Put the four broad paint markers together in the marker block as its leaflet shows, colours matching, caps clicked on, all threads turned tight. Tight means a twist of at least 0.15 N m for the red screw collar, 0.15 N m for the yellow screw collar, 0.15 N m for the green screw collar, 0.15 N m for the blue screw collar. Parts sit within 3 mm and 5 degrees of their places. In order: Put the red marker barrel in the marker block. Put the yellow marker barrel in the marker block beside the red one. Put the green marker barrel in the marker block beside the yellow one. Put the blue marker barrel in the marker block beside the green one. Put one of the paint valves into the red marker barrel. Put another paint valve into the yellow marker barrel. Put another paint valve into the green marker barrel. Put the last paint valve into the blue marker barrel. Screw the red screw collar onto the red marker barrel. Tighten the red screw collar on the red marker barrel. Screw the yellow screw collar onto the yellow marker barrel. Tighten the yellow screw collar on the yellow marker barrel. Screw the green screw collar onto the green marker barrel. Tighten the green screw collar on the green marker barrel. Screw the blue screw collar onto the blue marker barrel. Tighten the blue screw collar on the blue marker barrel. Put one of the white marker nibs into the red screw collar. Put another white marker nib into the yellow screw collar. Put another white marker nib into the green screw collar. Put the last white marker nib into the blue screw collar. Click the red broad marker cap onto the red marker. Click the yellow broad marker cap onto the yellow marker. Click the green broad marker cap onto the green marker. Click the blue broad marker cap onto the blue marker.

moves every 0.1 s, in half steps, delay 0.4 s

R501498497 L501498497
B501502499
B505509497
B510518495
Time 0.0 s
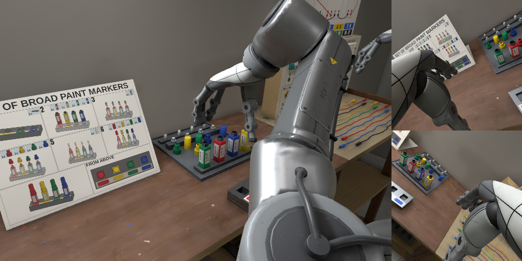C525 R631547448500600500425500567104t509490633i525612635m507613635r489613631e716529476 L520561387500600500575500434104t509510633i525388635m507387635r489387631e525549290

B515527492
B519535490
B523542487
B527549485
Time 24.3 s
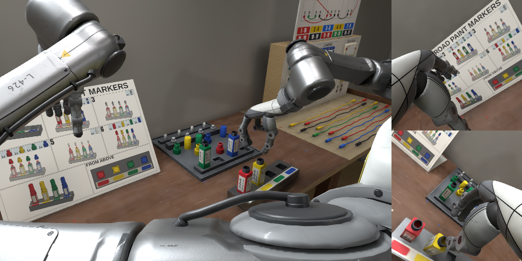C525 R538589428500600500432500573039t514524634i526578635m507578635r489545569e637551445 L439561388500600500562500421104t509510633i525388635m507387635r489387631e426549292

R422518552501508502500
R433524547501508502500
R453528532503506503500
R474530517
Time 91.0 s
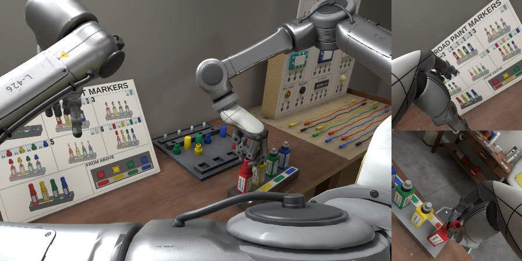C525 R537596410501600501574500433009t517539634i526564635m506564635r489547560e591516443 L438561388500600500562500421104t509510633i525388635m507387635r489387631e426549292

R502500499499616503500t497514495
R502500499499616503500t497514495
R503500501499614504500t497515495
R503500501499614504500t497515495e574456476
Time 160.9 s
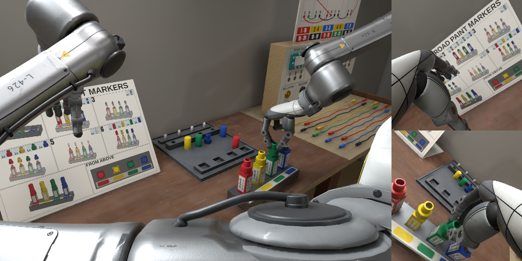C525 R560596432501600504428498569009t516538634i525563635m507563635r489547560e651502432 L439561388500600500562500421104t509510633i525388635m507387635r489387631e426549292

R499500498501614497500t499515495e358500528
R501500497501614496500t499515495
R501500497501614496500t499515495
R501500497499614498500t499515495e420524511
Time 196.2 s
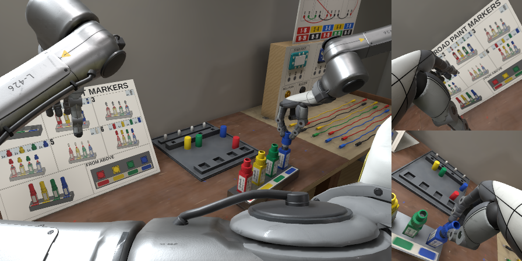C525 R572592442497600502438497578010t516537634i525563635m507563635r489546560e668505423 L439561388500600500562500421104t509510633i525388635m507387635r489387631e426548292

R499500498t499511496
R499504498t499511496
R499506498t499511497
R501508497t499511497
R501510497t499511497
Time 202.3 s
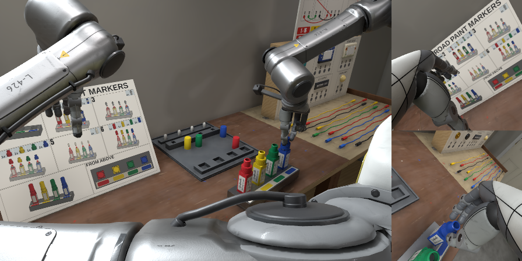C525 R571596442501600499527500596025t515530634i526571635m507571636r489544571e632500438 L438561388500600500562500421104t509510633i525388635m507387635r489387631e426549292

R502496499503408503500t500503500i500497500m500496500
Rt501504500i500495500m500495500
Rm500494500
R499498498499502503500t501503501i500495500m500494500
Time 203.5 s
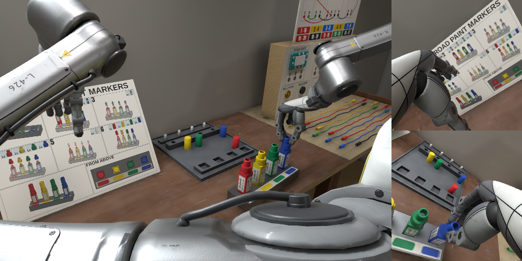C525 R572596443500600499460500592012t516535634i525563635m507563635r489544570e658503428 L439561388500600500562500421104t509510633i525388635m507387635r489387631e426549292

R501498497499616498500t500512496r500500497
R501498497499616498500t500512497r500501497
R501498497499616498500t500512497r500501497e435524519
R499498498499616498500t500512496r500501497
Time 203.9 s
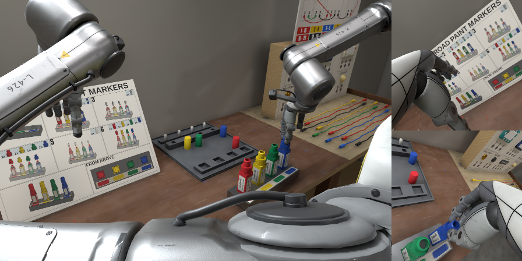C525 R571596443499600500540501592009t516537633i525563635m507562634r489544566e632500438 L438561388500600500562500421104t509510633i525388635m507387635r489387631e426549292

R500500500499618498500t500512496
R502500499498616501500t500512496r500501498e493530511
R502500499498616501500t499512496
R502498499498616501500t499512496r500501499
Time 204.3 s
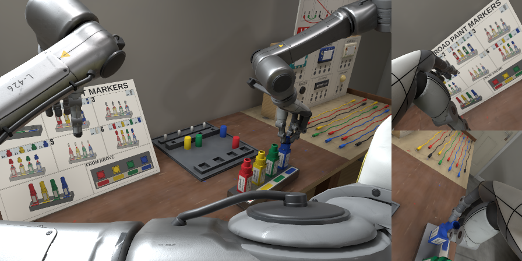C525 R571596442500600501597500522009t516537634i525563635m506562634r489545562e620504441 L438561388500600500562500421104t509510633i525388635m507387635r489387631e426548292

R502498499498616501500t499512496r500501499
R502498499501616502500t499512496e550520499
R501498497501616502500t499512496
R501498497499618503500t499512496
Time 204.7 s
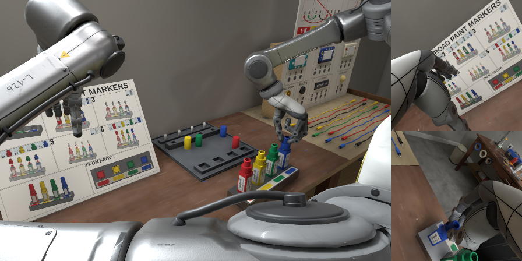C525 R571596442500600501588500452009t516537633i525563635m506562634r489546561e622510443 L438561388500600500562500421104t509510633i525388635m507387635r489387631e426548292

R501498497499618503500t499512496e582506480
R502498499499618503500t498512496
R502498499499616504500t498512496
R504498499499616504500t498512496
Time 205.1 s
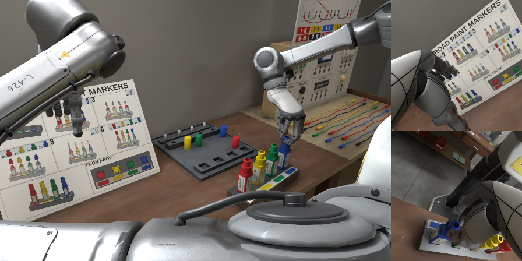C525 R571596442501600501514501401009t516537633i525563635m506562634r489546560e635514442 L439561388500600500562500421104t509510633i525388635m507387635r489387631e426549292

R503496497499592504500t499506498i499496499m500497499
R501496497499546503500t500501500i500499500m500499500
R499498498501512502500t500499500i500501500m500501500
R497498499
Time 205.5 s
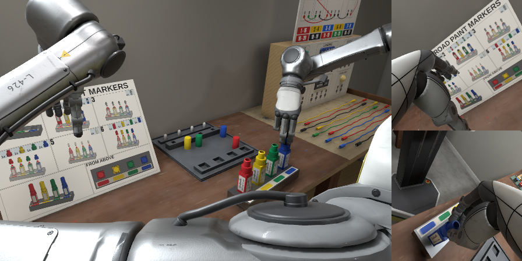C525 R571596443501600500445501416009t516537633i525563635m506562634r489546560e654514435 L439561388500600500562500421104t509510633i525388635m507387635r489387631e426549292

Rt500499500i500501500m500501500
Ri500501500m500502500
Rt499496500i500504500m500505500
hold
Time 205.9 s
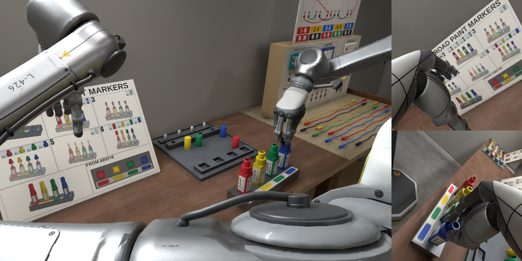C525 R571596443500600500429500429012t516535634i526564635m506563634r489546560e659514432 L438561388500600500562500421104t509510633i525388635m507387635r489387631e426549292

Rt500498500r500499501
Rt500499500i500502500m500503500r500498505
R499498498500494500500i500502500r500497507
R501498497500460500500m500502501r500498507
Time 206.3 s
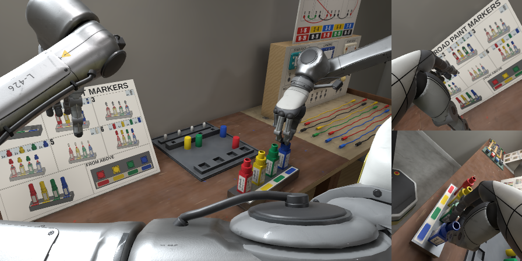C525 R571596442500600500429500429019t516532634i526568635m506567634r489546560e659514432 L439561388500600500562500421104t509510633i525388635m507387635r489387631e426549292

R501498497500418500500m500502501r500499506e424500539
R497500499500392500500r500500504
R496498499501384497500t500499500r500500503
R499498496501382497500
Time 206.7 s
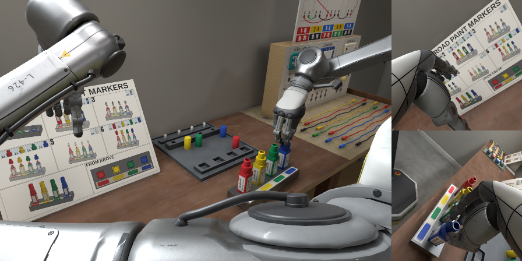C525 R572596442500600500438500422022t515531634i526570635m506570634r489543567e657514433 L439561388500600500562500421104t509510633i525388635m507387635r489387631e426549292

R501496496501382497500e399494526
R501498496501384497500
R499498496503384497500
R499498496503382497500e428482506
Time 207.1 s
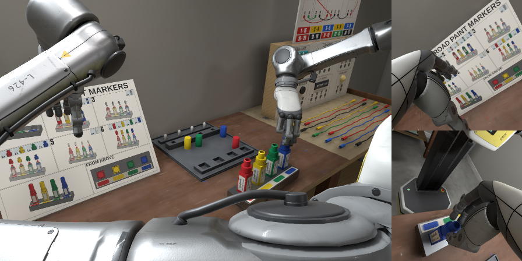C525 R571596443499600500512500401024t515531634i526570635m506571635r489543571e639514441 L438561389500600500562500421104t509510633i525388635m507387635r489387631e426549292

R499498498503382497500
R499496498501384497500
R501496497501384497500e470474493
R501498497503384497500
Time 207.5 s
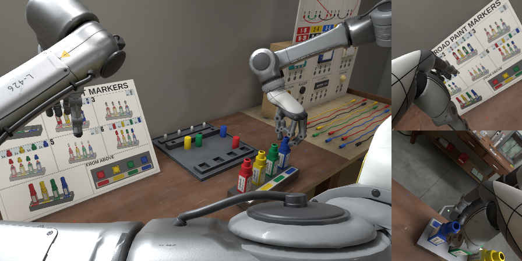C525 R571596443498600500582501442024t515530634i526570635m506571635r489543571e624511443 L439561388500600500562500421104t509510633i525388635m507387635r489387631e426548292

R501498497504382499500
R501498497502384499500e524474488
R503498497502384499500
R501496497502384499500
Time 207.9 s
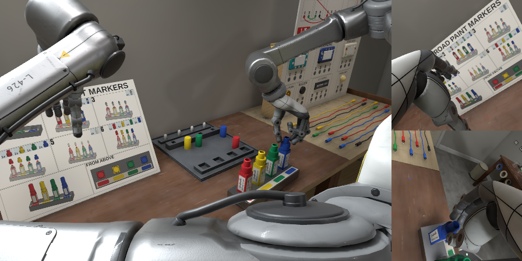C525 R571596443500600500595500531024t515530634i526570635m506571635r489543571e620506442 L438561388500600500562500421104t509510633i525388635m507387635r489387631e426549292

R501496497502382499500e589488476
R501498497500382500500
R503498497501384502500
R504498499501384502500e634516447
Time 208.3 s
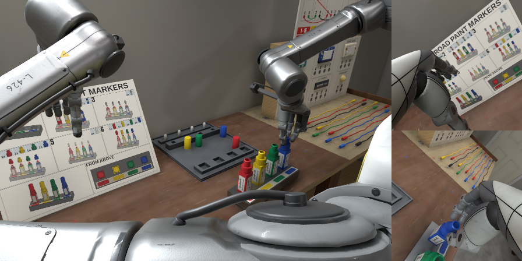C525 R571596443500600500541500591024t515530634i526570635m506571635r489543571e629501439 L438561388500600500562500421104t509510633i525388635m507387635r489387631e426548292

R503496497501386504500i500501500m500499500
R501496497501422504500t501503500i500497500m500496500
R500496500t501504500m500495500
Rm500495500
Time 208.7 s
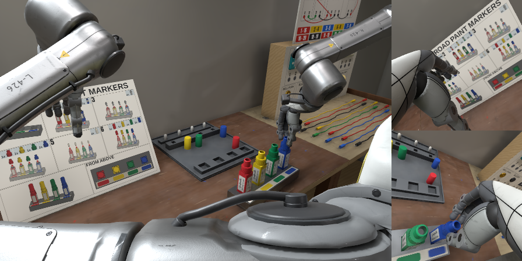C525 R571597442502600500460501592024t515530634i526570635m506571635r489543571e653502431 L439561388500600500562500421104t509510633i525388635m507387635r489387631e426549292

R497498499501502502500t500503501i500497501m500495500
R501498497501504502500t500503501i500497501m500495500
R503498495500508500500t500498500i500496500m500495500
R503498497500540500500t500502499i500498499m500499499
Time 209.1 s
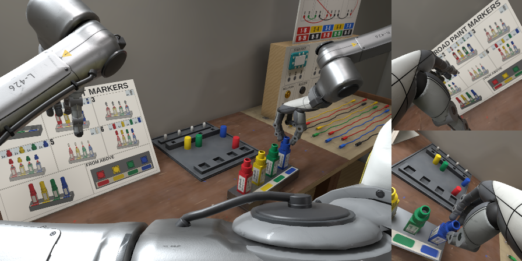C525 R571596443500600500440500580017t516534634i526567635m506566635r489543571e664505426 L438561388500600500562500421104t509510633i525388635m507387635r489387631e426549292

R499500498500582500500t501509497i499496498m500497498r500500499e406476547
R497500499500608500500t502517495i499494498m500496497r500500497
R496498499501616497500t502518495i499493498m500494498
R499498496501618497500t501516495i499492497m500493497r500500497e361492546
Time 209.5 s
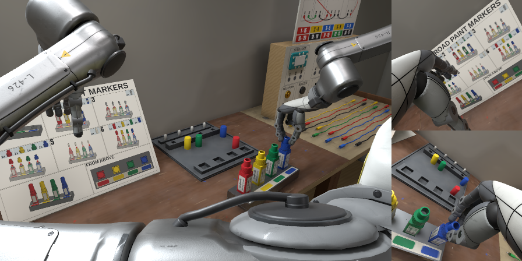C525 R572596442500600500449500586014t516533634i526564635m507562635r489543571e662504427 L439561388500600500562500421104t509510633i525388635m507387635r489387631e426549292

R501498496501616497500t501514495i498491497r500500497
R501498497501616497500t501514496r500500497
R499498498499616498500t501514495r500500497e421520521
R499500498499616498500t501514495r500501497
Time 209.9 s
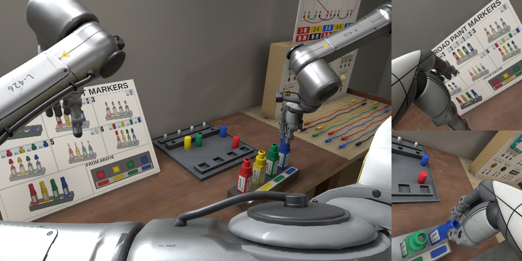C525 R571596443499600500536500593009t517538634i526564635m507562635r489543568e637501437 L438561388500600500562500421104t509510633i525388635m507387635r489387631e426549292

R499500498499616498500t501514495r500501497
R502500499498616501500t501514495r500501497e483530512
R502498499498616501500t501514495r500501498
R502498499500616500500t501514495r500501498
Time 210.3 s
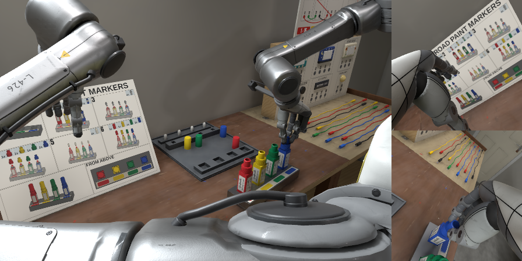C525 R571596442500600501593500536009t517538634i526564635m507562635r489544564e621504441 L438561388500600500562500421104t509510633i525388635m507387635r489387631e426548292

R502498499500616500500t501514496r500502499
R502500499499616503500t501514496m499494498e542522501
R502500499499616503500t501514496
R502498499499618503500t501515495
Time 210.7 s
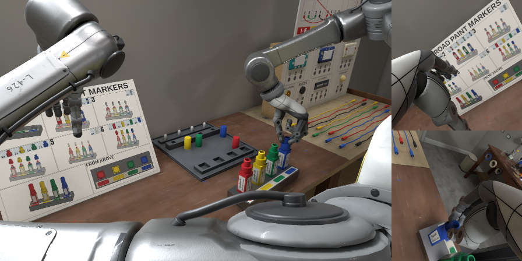C525 R571596442501600501590500456009t517538634i526564635m507562635r489545561e621510443 L438561388500600500562500421104t509510633i525388635m507387635r489387631e426549292

R502498499499618503500t500514495
R502498499501616502500t500514495e585502477
R503498497501616502500t500514495
R501498497499618504500t500514495
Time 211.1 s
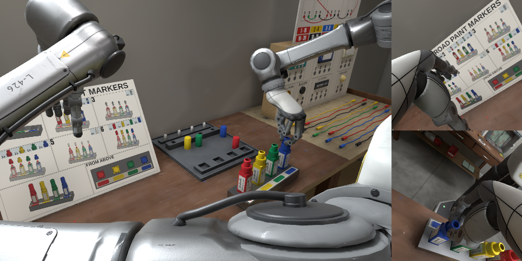C525 R571597442501600501528500404008t516538634i526564635m506561635r489547561e632514443 L438561388500600500562500421104t509510633i525388635m507387635r489387631e426549292

R502498499499614504500t500512496i499492497m500496498
R502498499499578504500t500505499i499497499m500498499
Rt500499500i500501500m500501500
R499498498
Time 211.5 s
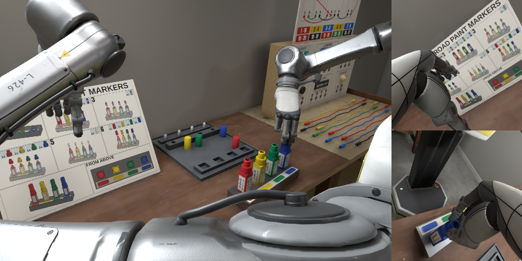C525 R571597442501600501457501410008t516538634i526564635m506561635r489547561e651514437 L439561388500600500562500421104t509510633i525388635m507387635r489387631e426549292

R499498498500494500500i500501500m500501500
R501498497500460500500t500499500i500501500m500501500
R501498497500418500500t500498500i500502500m500503500e426502538
R499498498500392500500t499494500i500506500m500508500r500499502
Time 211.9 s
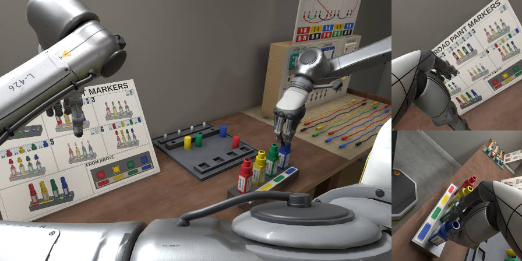C525 R571597443500600500430500429012t516536634i526565635m506562635r489547561e659514432 L439561388500600500562500421104t509510633i525388635m507387635r489387631e426549292

R495498497501384497500i500506500m500510500r500499505
R497500497501382497500t499497500i500503500m501506500r500497507e396500535
R499498496501382497500m501502500r500498507
R501496496501384497500r500499505
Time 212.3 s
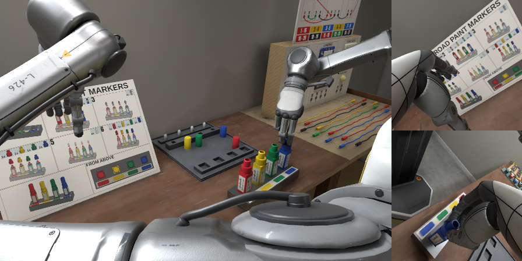C525 R572597443499600500471500404017t516534634i526568635m506566635r489546561e648515438 L439561388500600500562500421104t509510633i525388635m507387635r489387631e426549292

R499496496501384497500r500500503e420486511
R499498498501382497500r500500502
R499498498503382497500
R501498497503384497500e457474497
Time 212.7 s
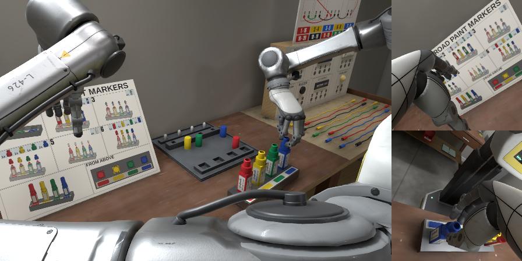C525 R571597442498600500560501420024t515530634i526571635m507572635r489544570e631514443 L439561388500600500562500421104t509510633i525388635m507387635r489387631e426548292

R501496497503384497500
R501496497501384497500
R501496497502384499500e505472488
R500496500502384499500
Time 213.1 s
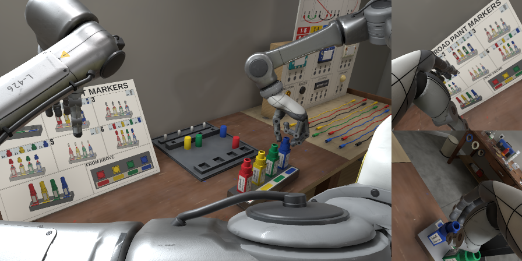C525 R571597442499600500598501480024t515531634i526571635m507571635r489544571e621510443 L438561388500600500562500421104t509510633i525388635m507387635r489387631e426548292

R501496497502382499500
R501498497502384499500e564482482
R501498497502384499500
R501498497501382502500
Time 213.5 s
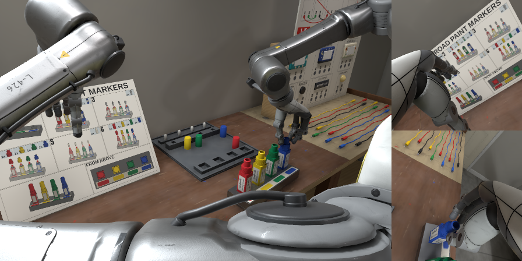C525 R571597443499600500581501559024t515531634i526571635m507571635r489544571e623504441 L438561388500600500562500421104t509510633i525388635m507387635r489387631e426549292

R501496497501382502500e629506457
R504496499501384502500
R503496497501386502500
R502496499501422504500t501504500i500496500m500496500
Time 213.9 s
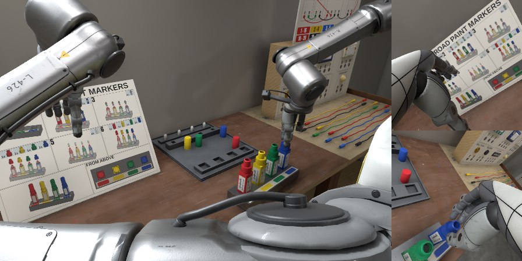C525 R571597442501600499500501600024t515531634i526571635m507571635r489544571e640502436 L438561388500600500562500421104t509510633i525388635m507387635r489387631e426549292

hold
Rt501504500i500495500m500496500
R499498496501500502500t501504500i500495500m500496500
Ri500495500m500496500
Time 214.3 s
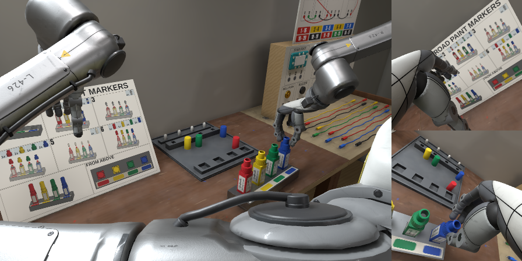C525 R571597442501600500441501581023t515531634i526570635m507571635r489544571e663505426 L439561388500600500562500421104t509510633i525388635m507387635r489387631e426549292

R501498497t501503500i500495500m500496500
Rt500499500i499499500m499500500
Rt500506498i499498499m500498499
R499498498500502500500t501513496i498495498m500496498r500500497
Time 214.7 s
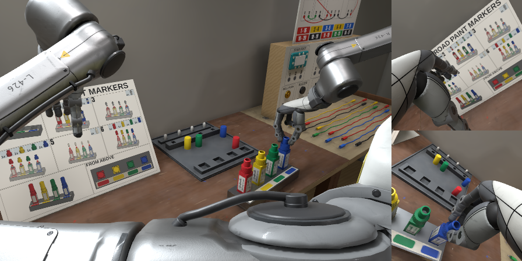C525 R571597442500600500439500580013t516536634i526564636m507565635r489544571e665506425 L439561388500600500562500421104t509510633i525388635m507387635r489387631e426549292

R499498498500504500500t501514496m500495498
R501498497500508500500t501511497r500500497
R501498497500540500500t500510497i499494498m499494498r500500497e453484523
R501500497500582500500t500509497r500500497
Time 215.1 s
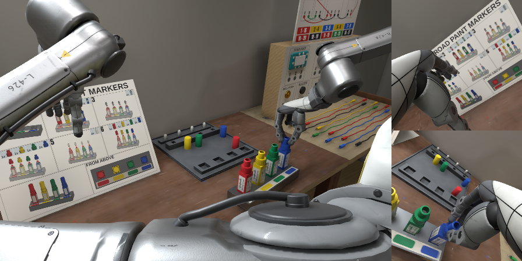C525 R571597443500600500440500580011t516537634i526563635m507565635r489544570e665506426 L439561388500600500562500421104t509510633i525388635m507387635r489387631e426549292

R497498499500608500500t500511497i499493498r500500497
R497498497499616498500t501513496m500494497r500501497e356484554
R499500498501618497500t501515495i499492497m500493497r500501497
R501498497501616496500t501515495r500501497
